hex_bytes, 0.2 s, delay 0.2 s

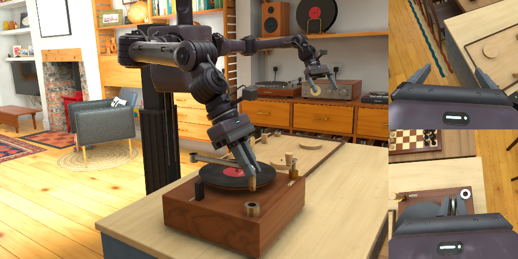R 112 271 700, 41 86 -30, -59 1 -81, 15. L 602 232 1602, 24 76 -60, -93 0 -38, 110. Base. Camera 1202, -1 24 97, 100 5 0

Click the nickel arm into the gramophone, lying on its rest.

81A83F81B800800800FED800800800800800800000800800800
